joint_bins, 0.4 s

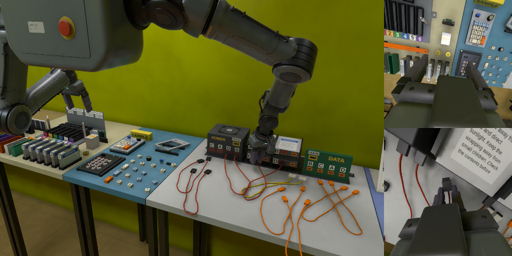R joints 47 58 -84 76 -40 -6 59, 474 -403 51, 21 18 -96, 66 -75 1, 20. L joints -23 1 11 137 38 -102 -46, 305 350 223, 26 0 -97, 0 -100 0, 94. Torso joints 608. Base. Camera -579 -568 593, 85 37 -36, 40 -92 1

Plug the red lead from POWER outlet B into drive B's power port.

136 149 133 153 119 120 163 1 128 127 128 127 128 129 127 255 129 128 128 128
